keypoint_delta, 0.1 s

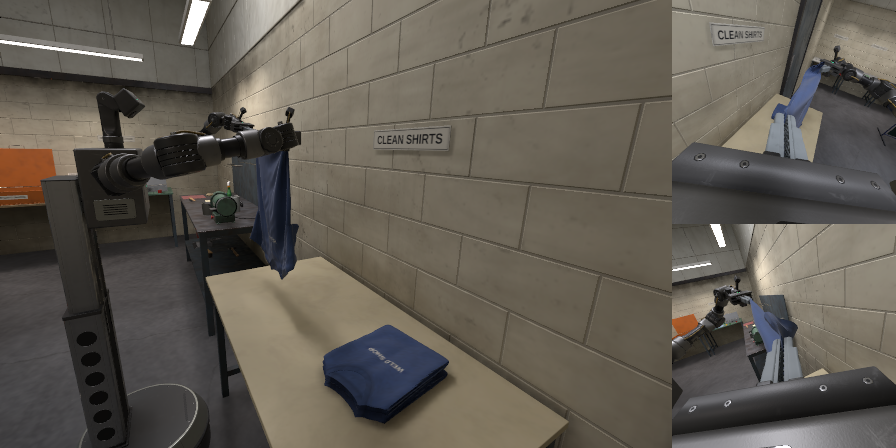R -193 -33 1193, -16 -1 99, 99 0 16, 3. L -415 -72 1592, 73 26 -63, -65 0 -76, 3. Base. Camera 722, 0 24 97, 100 -2 0

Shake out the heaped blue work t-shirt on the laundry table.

R500500500504500500495500499 L500500500496499497502499504
